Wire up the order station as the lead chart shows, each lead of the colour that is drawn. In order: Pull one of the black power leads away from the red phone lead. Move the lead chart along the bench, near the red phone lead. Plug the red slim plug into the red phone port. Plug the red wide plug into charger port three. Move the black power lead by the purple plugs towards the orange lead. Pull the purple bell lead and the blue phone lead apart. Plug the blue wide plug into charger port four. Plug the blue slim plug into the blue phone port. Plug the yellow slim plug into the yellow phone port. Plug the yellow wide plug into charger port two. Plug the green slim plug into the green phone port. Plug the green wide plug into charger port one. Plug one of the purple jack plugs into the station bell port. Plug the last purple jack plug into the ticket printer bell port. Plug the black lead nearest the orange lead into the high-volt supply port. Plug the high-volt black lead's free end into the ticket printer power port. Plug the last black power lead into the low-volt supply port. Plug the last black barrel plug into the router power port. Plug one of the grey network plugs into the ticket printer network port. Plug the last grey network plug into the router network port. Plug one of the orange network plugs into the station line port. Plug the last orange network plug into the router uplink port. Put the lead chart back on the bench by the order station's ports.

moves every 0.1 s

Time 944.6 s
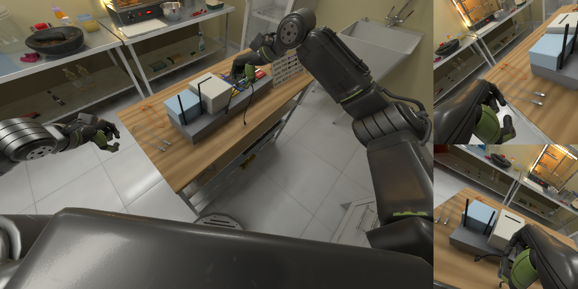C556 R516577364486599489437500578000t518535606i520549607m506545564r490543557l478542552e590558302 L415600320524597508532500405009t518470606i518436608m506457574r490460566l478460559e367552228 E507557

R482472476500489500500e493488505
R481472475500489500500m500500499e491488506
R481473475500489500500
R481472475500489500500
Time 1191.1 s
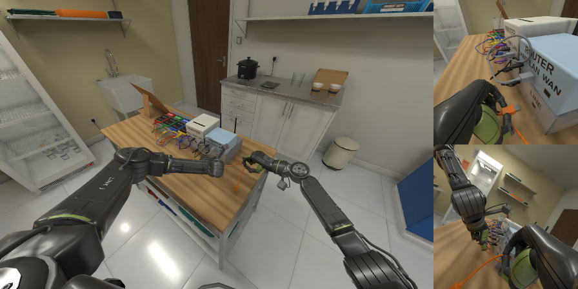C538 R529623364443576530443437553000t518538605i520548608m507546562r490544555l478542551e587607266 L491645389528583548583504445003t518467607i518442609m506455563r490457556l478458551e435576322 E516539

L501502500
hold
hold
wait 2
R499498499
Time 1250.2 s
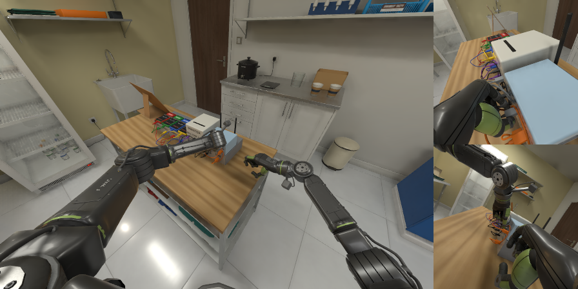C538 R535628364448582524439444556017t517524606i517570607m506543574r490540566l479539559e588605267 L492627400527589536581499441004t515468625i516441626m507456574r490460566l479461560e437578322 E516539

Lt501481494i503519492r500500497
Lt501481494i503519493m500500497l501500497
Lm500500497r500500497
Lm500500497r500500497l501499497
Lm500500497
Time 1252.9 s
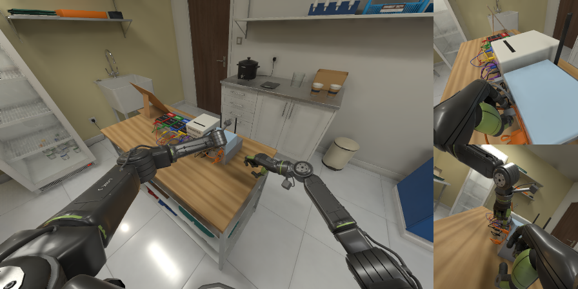C538 R535628364448582524439444556017t517524606i517570607m506543574r490540566l479539559e588605267 L492627401526590536581499442002t513465624i516442626m507455563r490457556l478458551e439578323 E516539

L502498500
L500498498
L500499498
L499499497
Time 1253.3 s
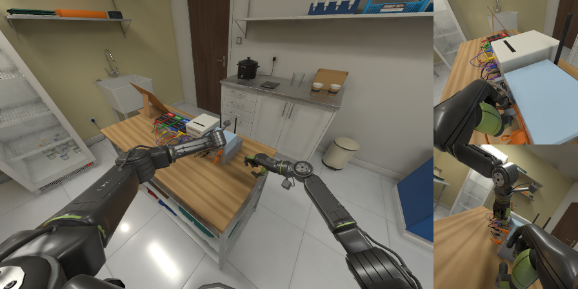C538 R535628364448582524439444556017t517524606i517570607m506543574r490540566l479539559e588605267 L492627401527589536581499442002t514466624i516442626m507455563r490457556l478458551e438578322 E516539

hold
L499499497
hold
hold
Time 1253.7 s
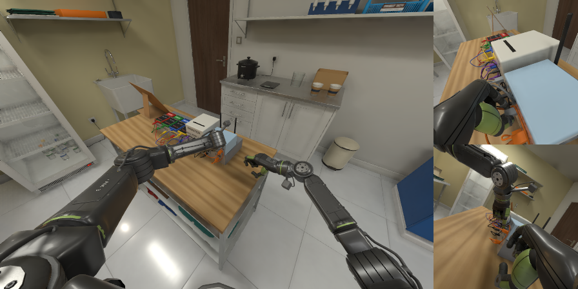C538 R535628363448582524439444556017t517524606i517570607m506543574r490540566l479539559e588605267 L491627400527589536581499441002t515466624i516442626m507455563r490457556l478458551e437578322 E516539

hold
L500499499
Lt504471488
L500499499t503479492i504522490m500500502r500501502l500501501
Lt501494498i501505497m500502507r500501504l501501503
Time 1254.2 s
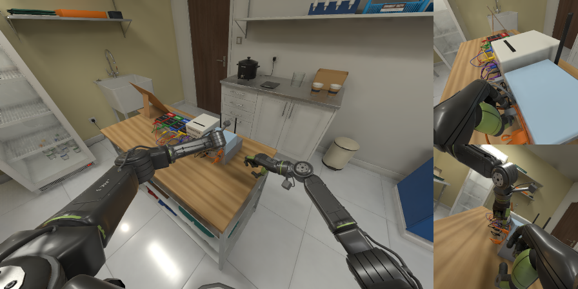C538 R535628363448582524439444556017t517524606i517570607m506543574r490540566l479539559e588605267 L492627401527589536581499442002t515466624i517442626m507455564r490458557l478459551e437578322 E516539

Lt501505500i499493499m499501510r500502508l501502507
Lt500507500i498492499m499501508r500501505l500501505
Lt500507500i498492500m500501504
L500498499t500504500m500500502r500500502l500500502
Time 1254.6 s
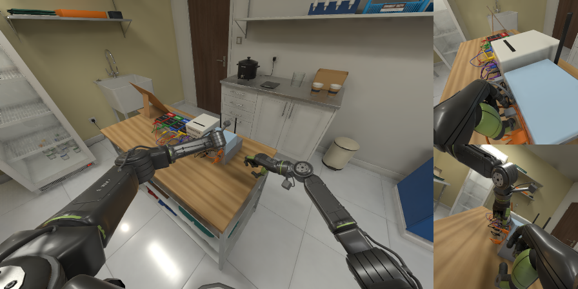C538 R535628363448582524439444556017t517524606i517570607m506543574r490540566l479539559e588605267 L492627401527589536581499441012t515473624i515434625m506457573r490459563l478460557e437578322 E516539

Lt500501500i499496500l501501502
Lt500499500r500500502l500500502
L498494497r500500502l500500501
L497489495i499499500l500500501
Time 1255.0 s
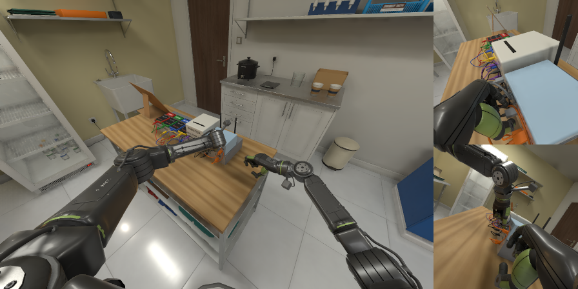C538 R535628363448582524439444556017t517524606i517570607m506543574r490540566l479539559e588605267 L491626400527589536581499441013t515472624i515432625m506456574r490460565l478461559e437578322 E516539

L496486494i500501500
L496485494i500502500
L494482492
L494479491e490489501
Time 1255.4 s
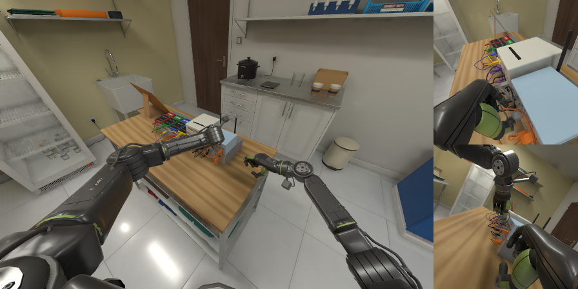C538 R535628363448582524439444556017t517524606i517570607m506543574r490540566l479539559e588605267 L489619397527589536581499441012t515472624i515433625m506456574r490460566l478461560e433576322 E516539

L494479491i500501500
L495482493
L497490495
hold
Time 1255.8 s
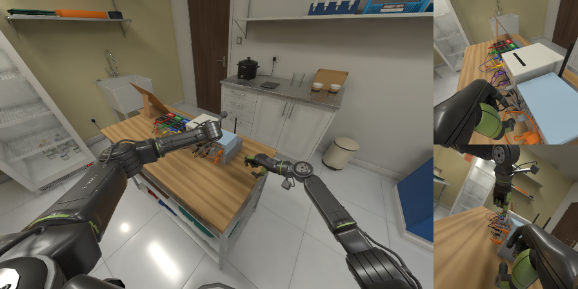C538 R535629364448582524439444556017t517524606i517570607m506543574r490540566l479539559e588605267 L487613395527589536581499441012t515472624i515433625m506456574r490460566l478461560e429572322 E516539

hold
hold
R507496490497502502500t500505500i500495500 L498490495
R515493481494504504500e519501484 L494480490
R525491472491506506500e528500475 L491473487
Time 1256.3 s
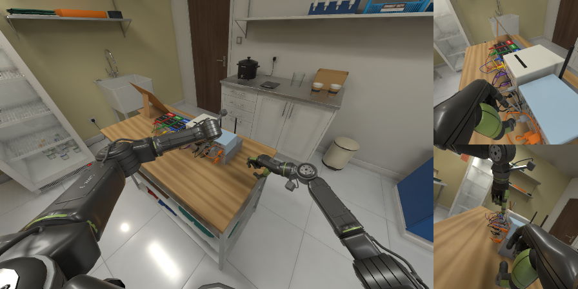C538 R538627360446581522442445560012t517528606i517566607m506543574r490540566l479539559e593605263 L486609393527589536581499441012t515472624i515433625m506456574r490460566l478461560e427571322 E516539

R530490466488508508500t500503499i500497499r500500499 L490472485499501500500
R534489462486510507500t500501500i500499500r500500501 L486473482497503499500t501493499i501506499m500500499r500500499l500500499
R535488460485511506500t501502498i501495498m500500499r500500499l500500499 L481474478496505498500t500499500i500502500m500500501r500501500l501500500
R535488460485513505500t501499501i500500501m500500501r500500501l501500500 L474477472493507497500t501491498i501508498m500500499r500500499l501500499e463489487
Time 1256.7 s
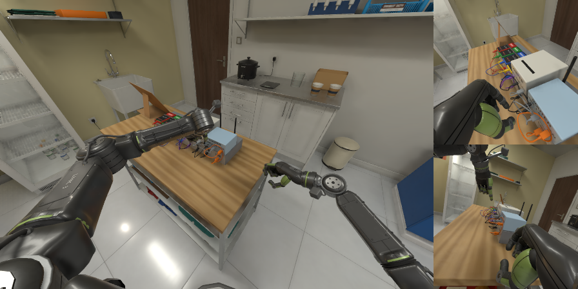C538 R552623344441579514457454578008t517531606i518564607m506543574r490540566l479539559e607603247 L480598386529590532579496438007t515469624i516437625m506457574r490460565l479461559e418567320 E516539

R534488459484514503500t500499501m500500501 L468479467491510496500t500502501i500498501m500500501r500500501l500500501e455486481
R533487459485515502500l500500501 L466480465492512495500t501493498i501506498m500500499r500500499l500500499
R533487459485516500500 L466481464494513496500t499505501i499497501m500500501r500500501l500500501
R533488459485518499500 L466481464496514497500
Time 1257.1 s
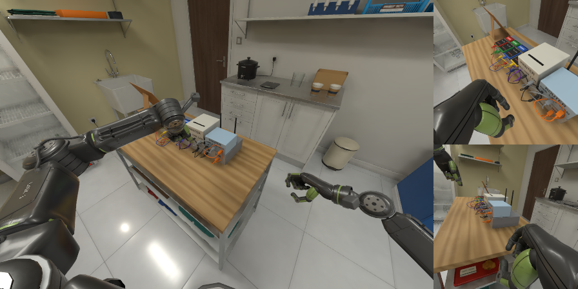C538 R567618326442581510479473594009t517530607i518564608m506543574r490540567l479539560e622591227 L467589371539591517567485427002t516465623i516440624m506457574r490460565l479461559e398562310 E516539

R533488460485519498500 L466481464498514498500
R533488459486520496500 L467481463500514500500
R533487459487521495500 L467481463501514501500
R533487459488522494500 L467480463502515503500
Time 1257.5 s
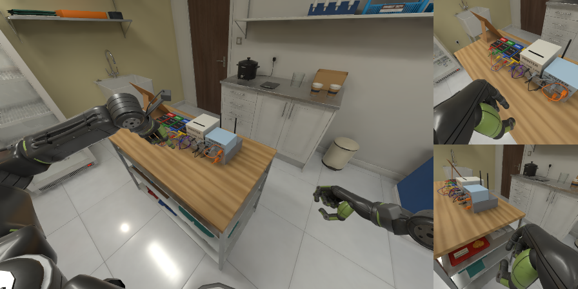C538 R582613309450586510509493599009t517530607i518564608m506543574r490540567l479539560e630566209 L452581355542590509550485415009t515471624i515436625m506457574r490460566l479461560e381557292 E516539

R532488459489523493500 L468480464503515504500
R532488459491524492500e489426472 L468480464503515506500
R531488460493524491500e483438471 L468481464504515508500
R530488462495523491500 L472482467504513508500
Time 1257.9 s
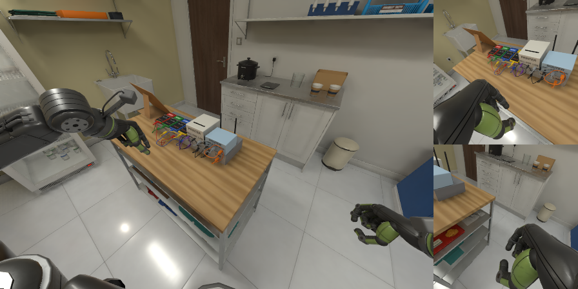C538 R597608292466593514543502590009t517530607i518564608m506543574r490540567l479539560e626535196 L439573339535594505531494405009t515471624i515436625m506457574r490460566l479461560e370550269 E516539

R527490466496520491500 L476484470503512508500
R520493475497515493500 L482487478502509506500e495498468
R514495484498511495500 L488492486501506504500
R508498493 L494496494
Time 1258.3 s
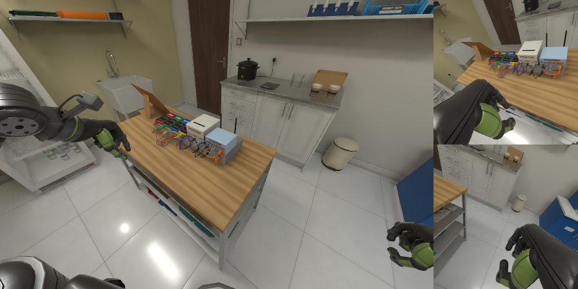C538 R607605281480596517563499577009t517530607i518564608m506543574r490540567l479539560e620525188 L430568329526596505518500402009t515471624i515436625m506457574r490460566l479461560e368548254 E516539

L498499499499501501500
R501500500499500500500
hold
hold
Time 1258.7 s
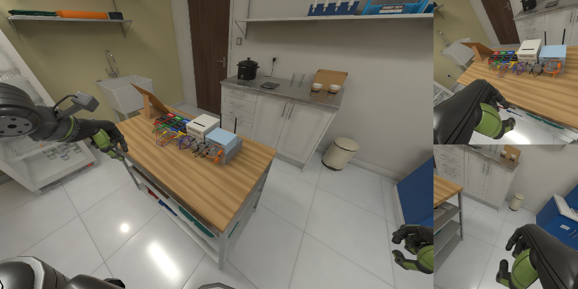C538 R608605280480597517564500576009t517530607i518564608m506543574r490540567l479539560e619524187 L429568329526597504517500401009t515471624i515436625m506457574r490460566l479461560e368548253 E516539

L500499500
hold
R500500501 L500499501
R500501502 L500500502
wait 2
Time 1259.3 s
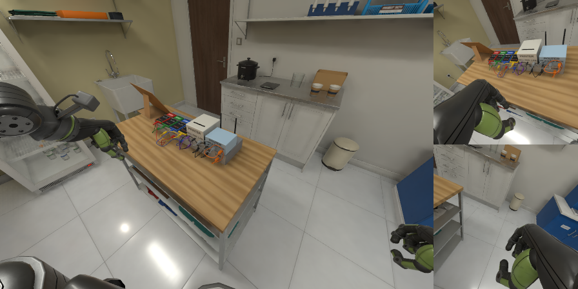C538 R608605280480597517564500577009t517530607i518564608m506543574r490540567l479539560e620525188 L429568329526597504517500401009t515471624i515436625m506457574r490460566l479461560e368548253 E516539

hold
B500500499
B499507492
B499519478
B499531462
